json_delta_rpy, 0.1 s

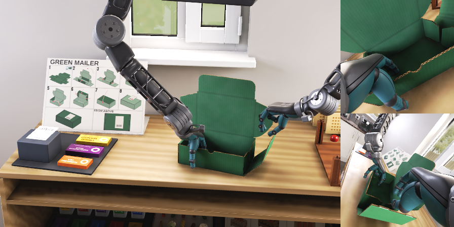R -44 -221 158, 12 36 -93, 30 88 38, 13, tips 15 36 123, 23 64 125, 6 64 124, -10 40 64. L -67 14 20, -4 -11 -99, -100 8 3, 73, tips 14 -2 124, 24 -91 126, 6 -90 125, -10 -40 66. Base. Camera -1631 -410 867, 88 30 -38, 32 -95 1

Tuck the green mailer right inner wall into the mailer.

{"right": {"position": {"x": -3.1, "y": -20.4, "z": -7.5}, "rotation": {"roll": 0.8, "pitch": -0.4, "yaw": 0.4}, "grip": 0.27}, "left": {"grip": 0.82}}
